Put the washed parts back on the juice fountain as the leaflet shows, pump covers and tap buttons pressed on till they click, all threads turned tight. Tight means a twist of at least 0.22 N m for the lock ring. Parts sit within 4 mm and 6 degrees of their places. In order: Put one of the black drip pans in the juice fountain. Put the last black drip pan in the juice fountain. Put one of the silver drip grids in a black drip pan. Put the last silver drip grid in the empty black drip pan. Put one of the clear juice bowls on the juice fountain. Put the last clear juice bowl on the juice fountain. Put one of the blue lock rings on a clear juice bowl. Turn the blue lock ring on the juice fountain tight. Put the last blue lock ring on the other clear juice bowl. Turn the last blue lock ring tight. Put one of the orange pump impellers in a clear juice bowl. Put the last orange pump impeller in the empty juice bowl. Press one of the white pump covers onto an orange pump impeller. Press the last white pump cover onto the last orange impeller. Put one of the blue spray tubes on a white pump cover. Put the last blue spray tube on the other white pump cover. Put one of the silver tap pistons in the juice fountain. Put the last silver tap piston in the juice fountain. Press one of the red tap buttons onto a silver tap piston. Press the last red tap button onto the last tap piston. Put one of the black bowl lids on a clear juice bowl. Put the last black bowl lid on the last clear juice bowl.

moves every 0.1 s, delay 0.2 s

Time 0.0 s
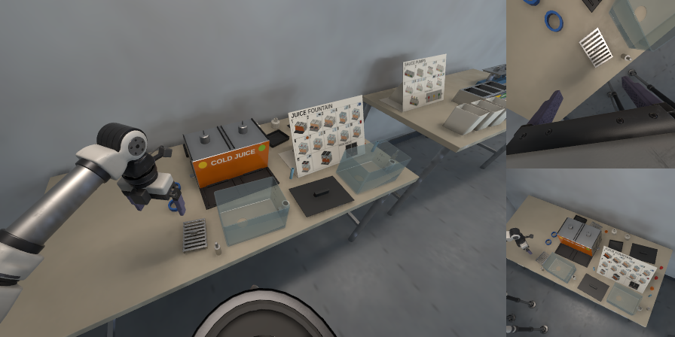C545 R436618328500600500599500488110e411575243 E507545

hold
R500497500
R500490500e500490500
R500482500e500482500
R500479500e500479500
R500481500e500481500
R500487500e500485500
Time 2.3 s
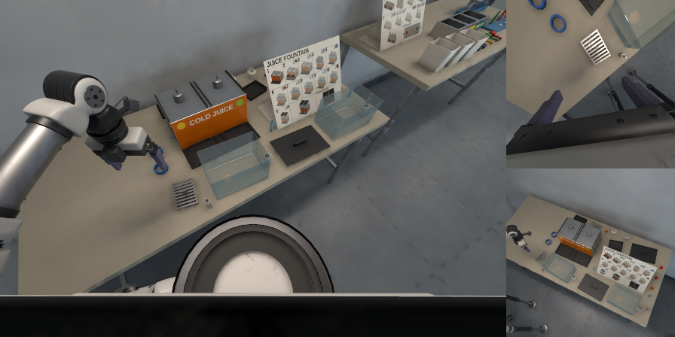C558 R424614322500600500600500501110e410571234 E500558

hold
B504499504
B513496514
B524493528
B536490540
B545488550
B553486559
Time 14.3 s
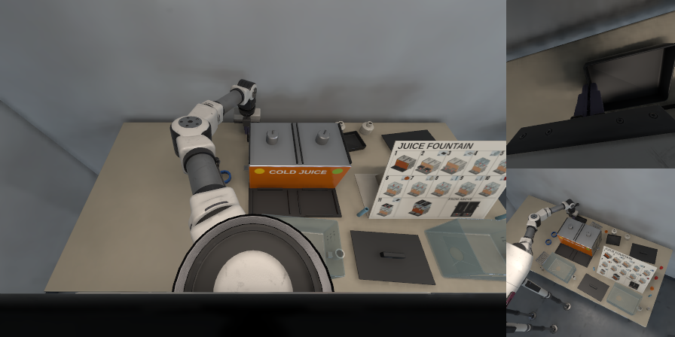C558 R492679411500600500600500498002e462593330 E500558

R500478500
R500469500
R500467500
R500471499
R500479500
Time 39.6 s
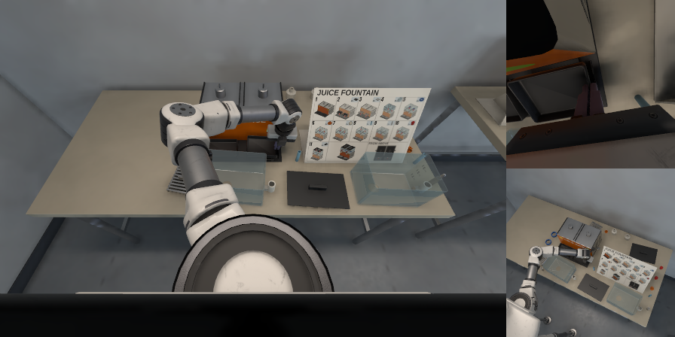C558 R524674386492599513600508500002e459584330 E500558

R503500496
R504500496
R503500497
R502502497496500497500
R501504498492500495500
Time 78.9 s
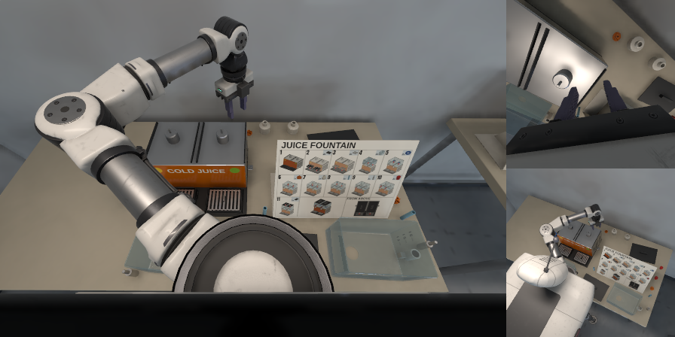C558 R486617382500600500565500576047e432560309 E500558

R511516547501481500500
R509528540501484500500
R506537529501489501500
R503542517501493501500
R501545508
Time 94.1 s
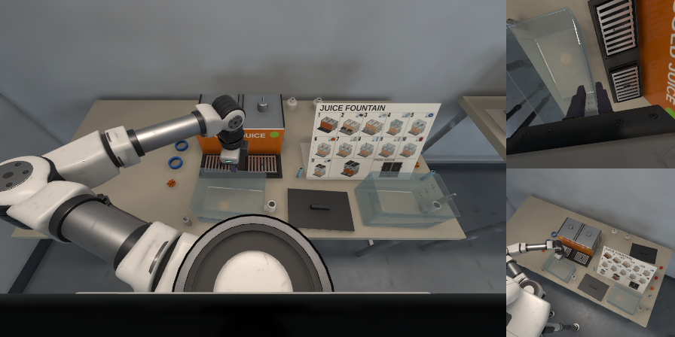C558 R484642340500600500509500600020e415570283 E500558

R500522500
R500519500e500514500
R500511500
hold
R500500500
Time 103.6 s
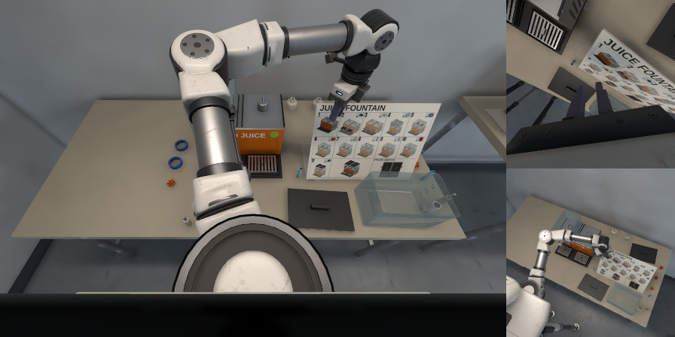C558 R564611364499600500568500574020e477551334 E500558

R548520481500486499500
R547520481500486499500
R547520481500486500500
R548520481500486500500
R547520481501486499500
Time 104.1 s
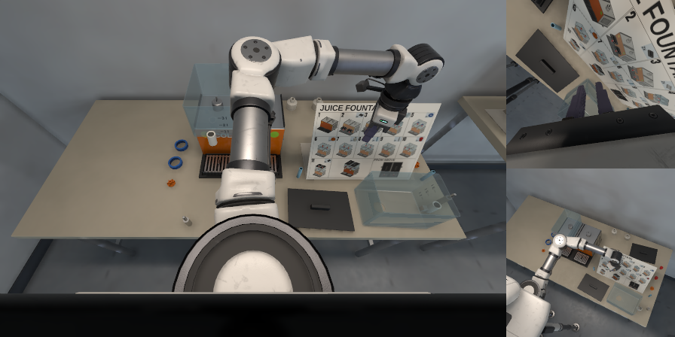C558 R590622354499600500545501589020e499555338 E500558

R547520482501486499500
R547520482500486499500
R546520481500486500500
R543519482500487500500
R535514486501489499500
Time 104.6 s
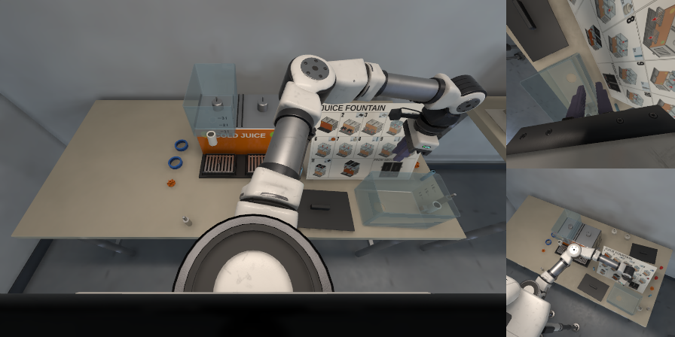C558 R616633344499600500519500598020e525562336 E500558

R524510491501492499500
R512505496
R504502499
hold
hold
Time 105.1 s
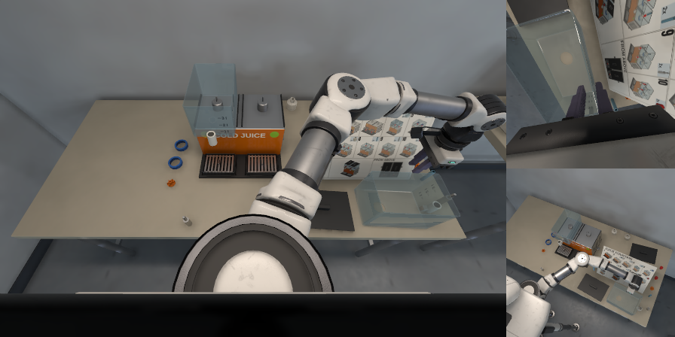C558 R630639338499600500505500600020e541567330 E500558

R499510500
R499521500
R499526500
R500524500
R500523499
R500519500
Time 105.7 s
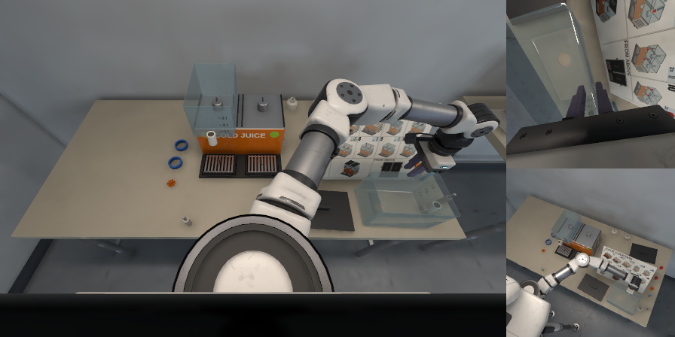C558 R629647338500600500505500600020e541571330 E500558

R500511500
R500503500
hold
R500500500500500500480
hold
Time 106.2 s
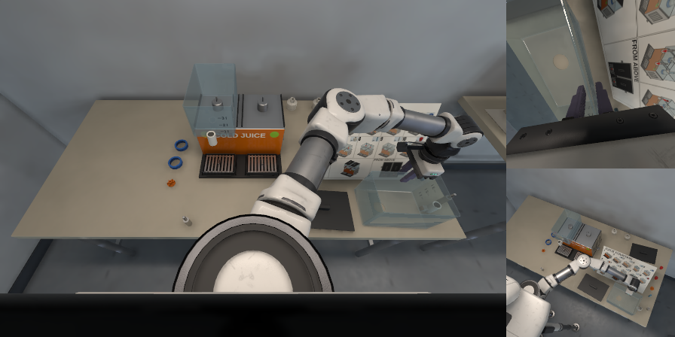C558 R629655338500600500505500600020e542575329 E500558

hold
hold
hold
hold
hold
hold
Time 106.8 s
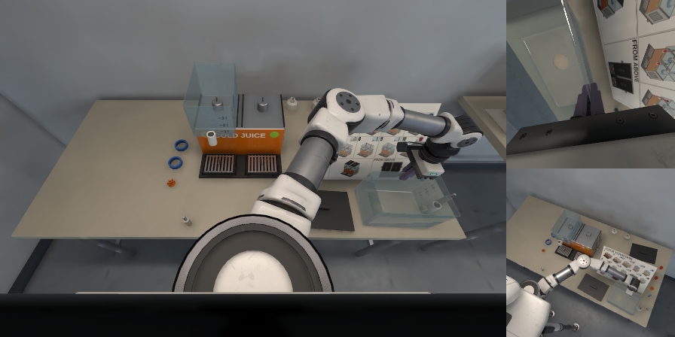C558 R629655338500600500505500600003e542575329 E500558

R500490500500500500500
R500478500
R500467499
R500463499
R500468500
R500477500
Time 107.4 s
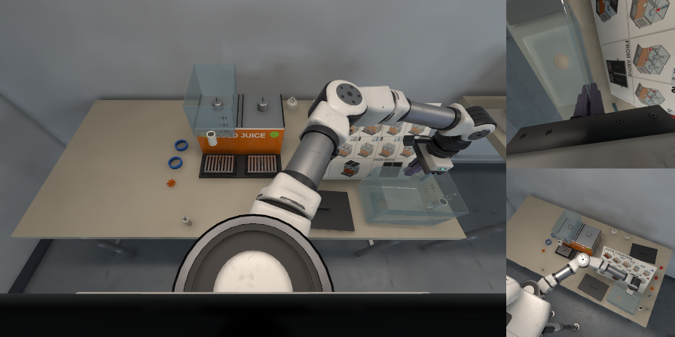C558 R629645338500600501505499600003e541571330 E500558

R500487499
hold
hold
hold
R497485501
R491472502498500500500
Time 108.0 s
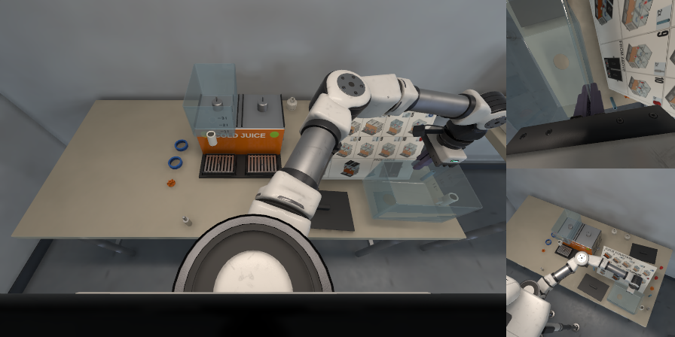C558 R629637338500600501505499600003e541566330 E500558

R477468504
R462472506
R453476509
R450478509
R449480509
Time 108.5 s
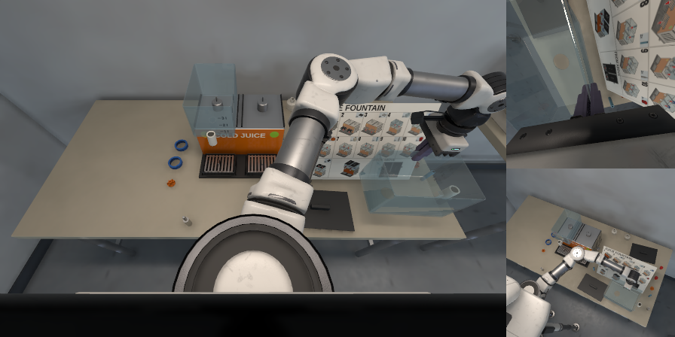C558 R620625340500600500505500600003e530559333 E500558

R450481510
R450481511499501501500
R450481512499503501500
R451481515499506500500
R452480517498509500500
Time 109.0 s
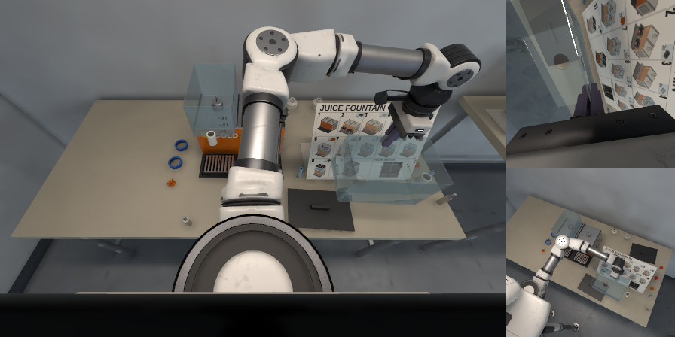C558 R593615345500600501506499600003e503550337 E500558

R453480520498512500500
R455481524499516500500
R457481527499520500500
R461480529499524500500
R465482531499526500500
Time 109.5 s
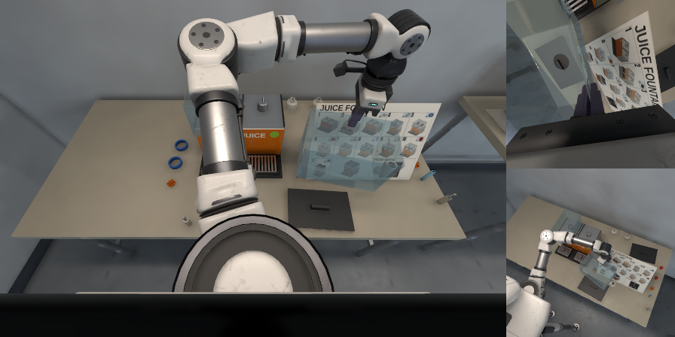C558 R567605356500600500527500596003e479547334 E500558

R469483532499528501500
R471484532499528501500
R472484531499528500500
R472485531499528500500
R472484531499528501500
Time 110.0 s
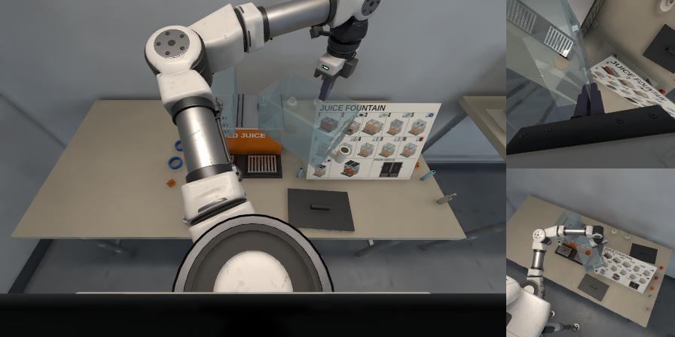C558 R548596373500600500571500571003e469549331 E500558

R472484531500529501500
R473485531500528500500
R475493528499525501500
R480502524500521501500
R488513515500513501500
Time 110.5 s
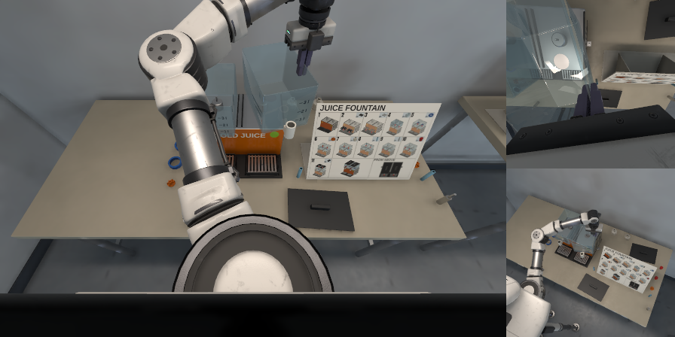C558 R532588389501600500598499522003e466550331 E500558

R495518506500505501500
R499512501500501502500
R500503500
hold
hold
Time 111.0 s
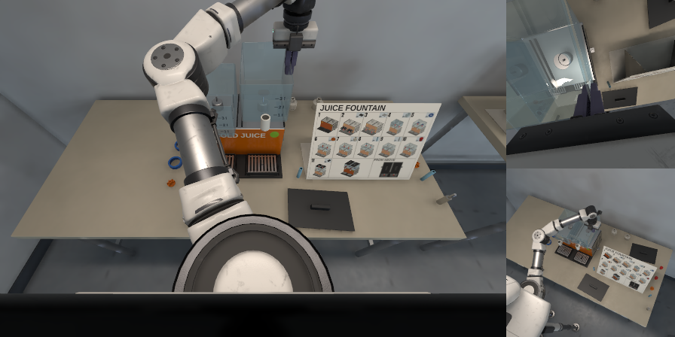C558 R526594396501600499600499500003e466554331 E500558

R500506499501500502500
R499514499501500503500
R499518499
R500517499
R500512499
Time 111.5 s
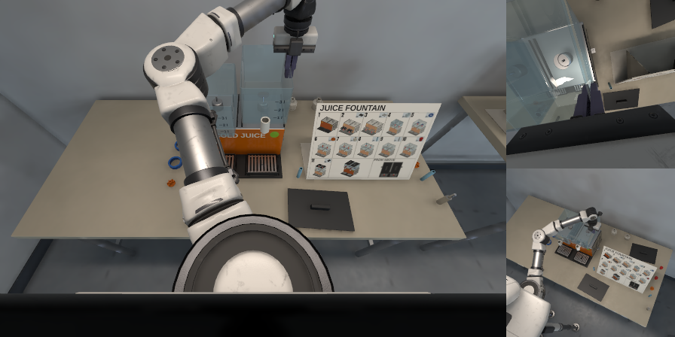C558 R526597396499600500600501500003e466555332 E500558

R499507500
R499507500
R500508499
R500504499
R499500500
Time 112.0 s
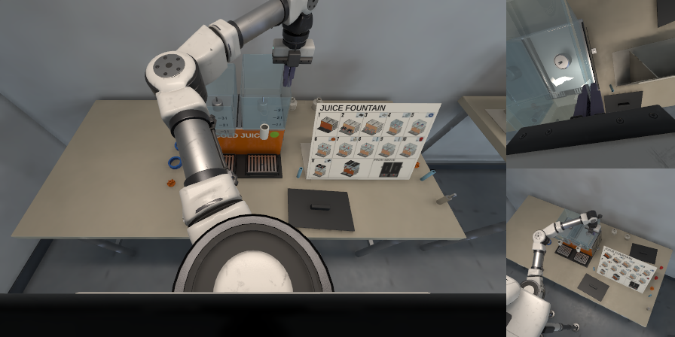C558 R526605396499600500600501500003e465559332 E500558

R499498500
hold
R500499500
R500505500
R500511500
R499513499
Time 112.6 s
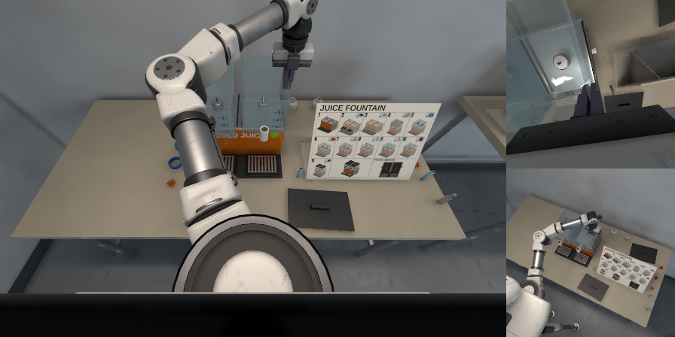C558 R526606396499600500600501500003e464559332 E500558

R499512499
R500507499
hold
hold
hold
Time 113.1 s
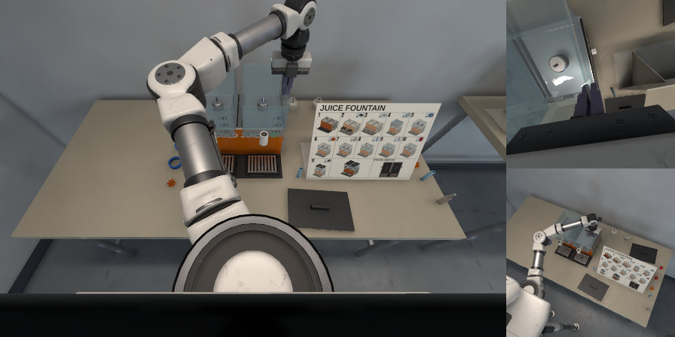C558 R526612396499600500600501501003e464562332 E500558

R499500500
R499500500500500500514
hold
hold
hold
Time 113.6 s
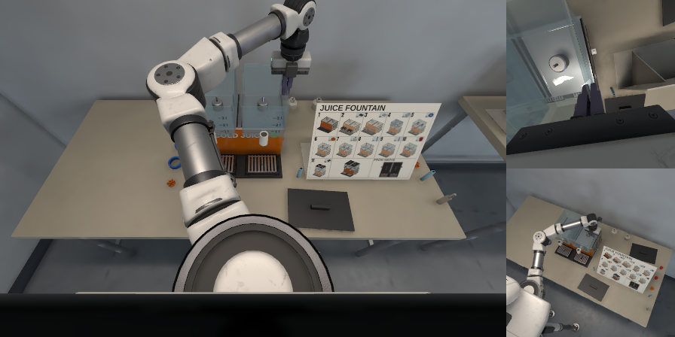C558 R526612396500600500600500500003e463562332 E500558

hold
hold
hold
hold
R501486500
R500471500501500500540
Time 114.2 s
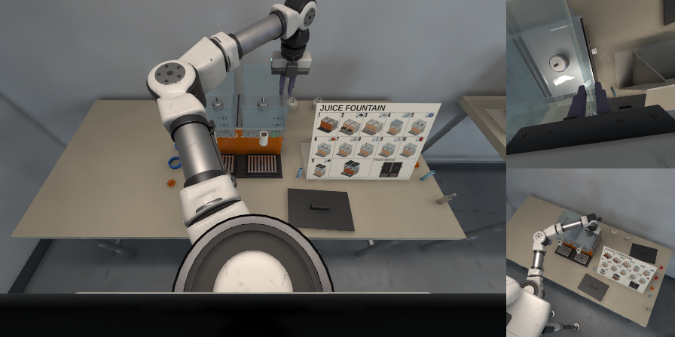C558 R526612396499600500600501501017e463562332 E500558

R497458499500498500540
R490455498500495500540
R475467494499488500540
R458483490499480500539
R450494488499476499500
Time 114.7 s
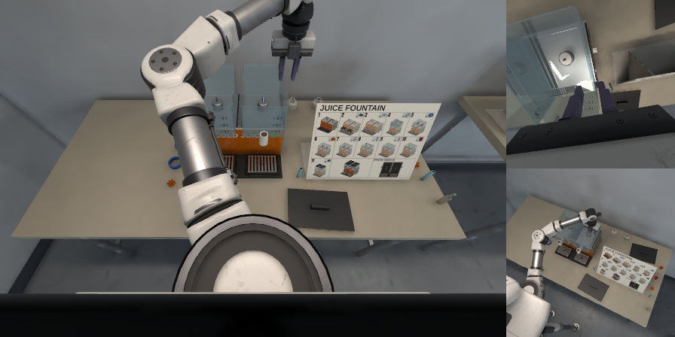C558 R524596396499600501600501504035e464554331 E500558

R448499487499474499500
R449500487498474499500
R449500488498474500500
R448500488498474500500
R448500487499474499500
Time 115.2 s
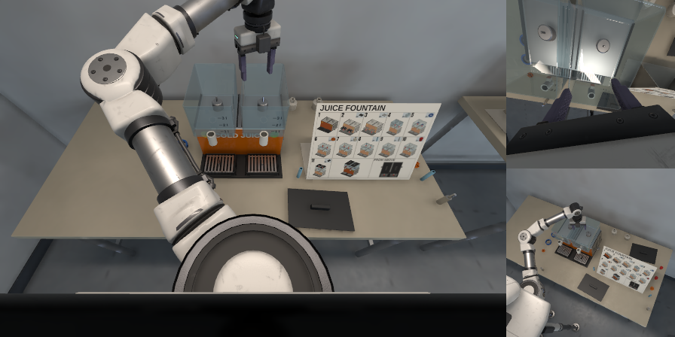C558 R498591389501600499589500546074e446552319 E500558

R448500487499475499500
R448500488499475499500
R449501488499474499500
R449502488499474499500
R449505488500474499500
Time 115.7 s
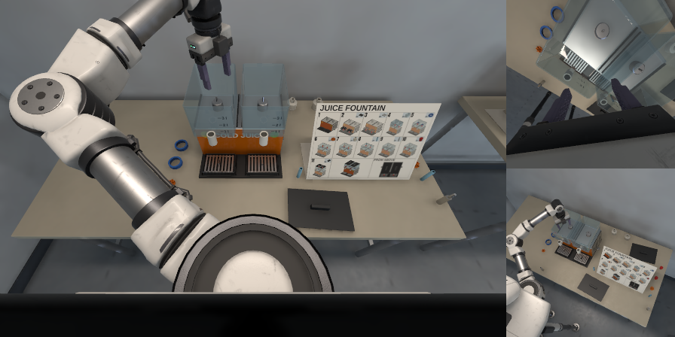C558 R470591382503600497556500583074e430552304 E500558

R450510488500473499500
R452517488500473499500
R454523489500473498500
R457528490500473498500
R459532491500474499500
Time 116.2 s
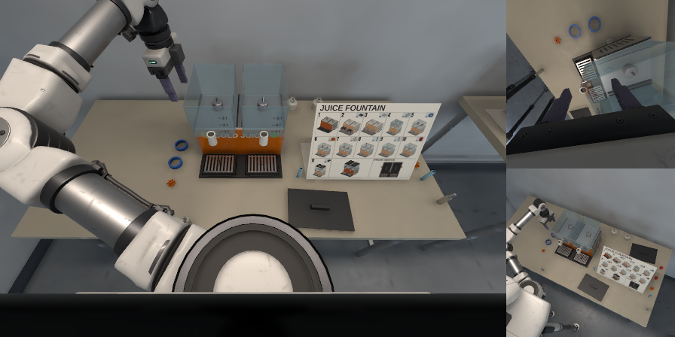C558 R442596375507600500508500600074e420554289 E500558

R464537492500477500500
R469542493500480500500
R476543495501484499500
R483543497501488499500
R489543497500492500500
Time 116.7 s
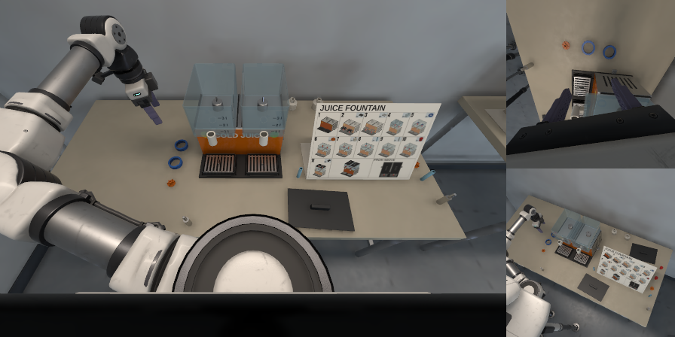C558 R421615370509600503463500593074e414563279 E500558

R493543498500495500500
R496543500
R498544500
R500544500
R500543500
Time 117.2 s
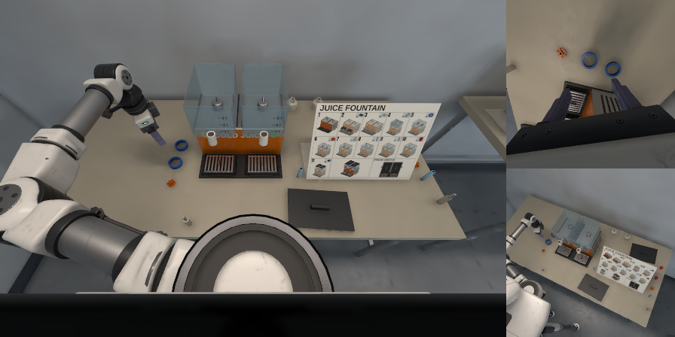C558 R415639369509599505450500586074e413575276 E500558

R500543500
R501542500
R500536500
R500527500
R500515500
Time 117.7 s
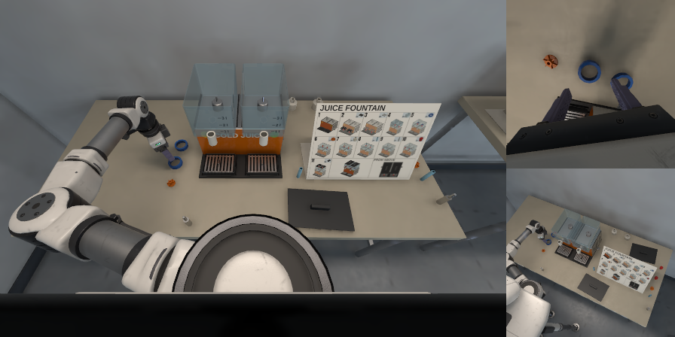C558 R415663369509599505450500587074e414587278 E500558

hold
hold
hold
hold
R499511499
R499521498
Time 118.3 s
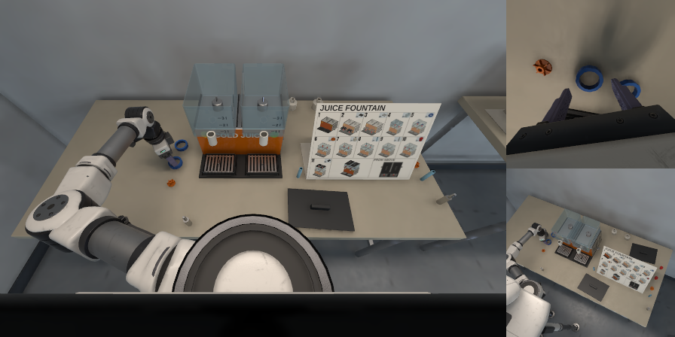C558 R415670369509599505450500587074e415591279 E500558

R500524499
R500521499
R500512500
hold
R500500500
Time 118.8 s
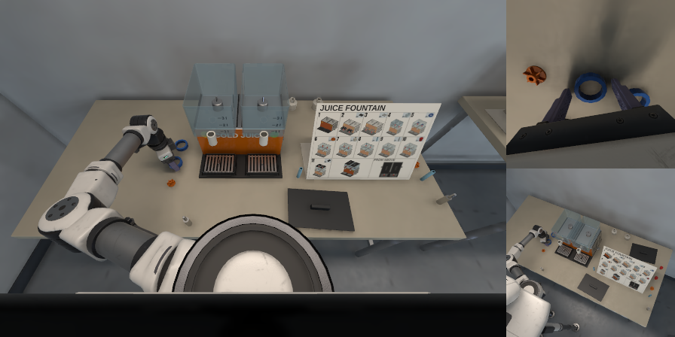C558 R415680368509599505450500587074e416595279 E500558

R500500500500500500460
R500500500500500500460
R500500500500500500460
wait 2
R500500500500500500460
R500500500500500500490
R500500500500500500490
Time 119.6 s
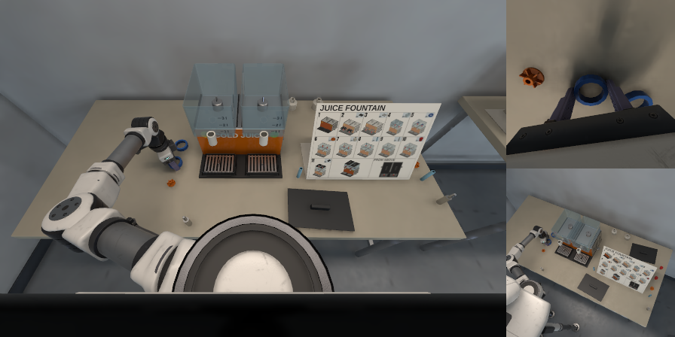C558 R415681368509599505450500587057e417596280 E500558

R500500500500500500490
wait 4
R500489500e499499497
R500478500e497493495
R500470500
R500467500
R500471500
